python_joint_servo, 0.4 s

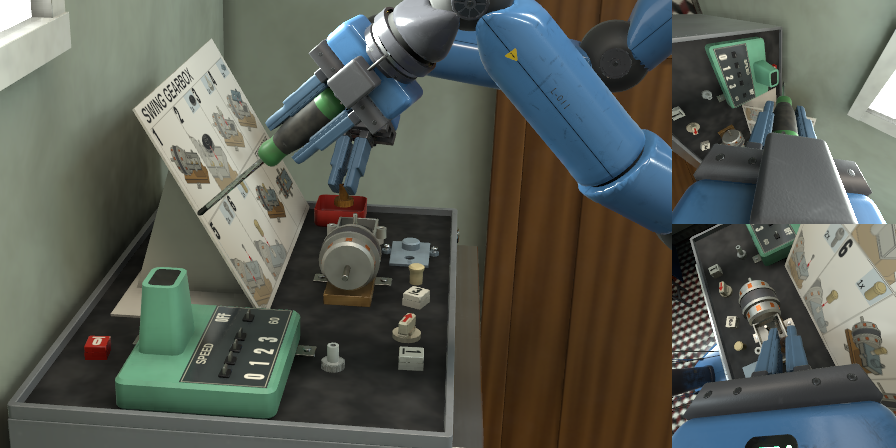R joints 1 37 60 42 -89 102, 675 -79 120, 12 66 -74, 98 -18 0, 12. L joints 17 26 112 19 -93 73, 654 319 299, 73 -12 -67, 67 -11 74, 30. Torso joints 845. Base. Camera 428 1333 596, 17 -92 -35, -98 -18 2
right.servo_j([0.019, 0.647, 1.052, 0.725, -1.559, 1.778])
right.gripper.move(0.012)
left.servo_j([0.305, 0.449, 1.962, 0.338, -1.631, 1.266])
left.gripper.move(0.030)
torso.move(0.845)
base.move(0.000, 0.000, 0.000)

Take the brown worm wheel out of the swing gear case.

right.servo_j([0.069, 0.596, 1.015, 0.702, -1.352, 1.882])
right.gripper.move(0.000)
left.servo_j([0.305, 0.450, 1.960, 0.337, -1.629, 1.266])
left.gripper.move(0.000)
